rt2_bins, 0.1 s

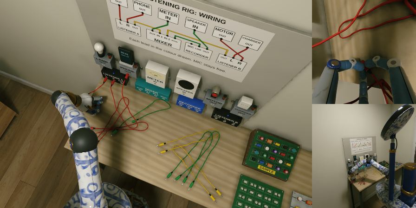R 563 282 19, 40 -39 -83, -59 58 -56, 5, tips 0 -8 128, 12 4 133, -11 4 133. Base. Camera 199 -172 1282, 35 13 -93, 38 -92 1

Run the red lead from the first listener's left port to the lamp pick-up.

0 130 126 126 129 128 128 255 128 128 128 128 128 128 128 128 128 128 128 128
